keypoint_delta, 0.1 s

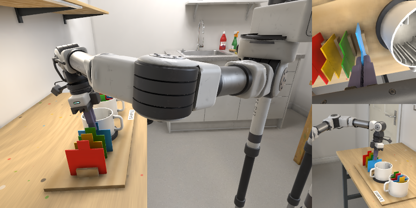R -210 296 528, 14 99 0, -4 0 100, 2. Base. Camera 412, -1 39 92, 100 2 0

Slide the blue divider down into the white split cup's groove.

R500489500500500504500500495
